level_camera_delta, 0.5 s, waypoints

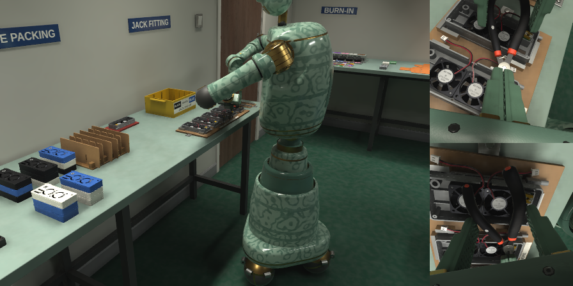R 108 548 1909, 1 98 -19, 99 -4 -14, 56. L 90 554 1827, 19 64 74, 97 0 -25, 0. Base. Camera 607, 0 38 92, 100 0 0

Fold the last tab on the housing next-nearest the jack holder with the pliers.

R500505502500500500491 L502518499500500500505 B500500500
